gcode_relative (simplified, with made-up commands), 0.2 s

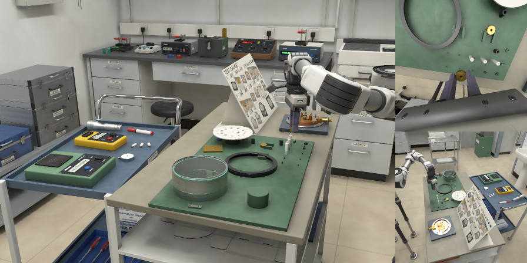R 535 -13 132, 0 1 -100, 38 -93 -1, 24. Base. Camera 342 1399 632, 34 -87 -35, -93 -36 -2

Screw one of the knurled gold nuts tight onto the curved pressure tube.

G91 G1 X-3.6 Y-48.3 Z-0.4 A0.0 B-0.1 C1.4 S0.5
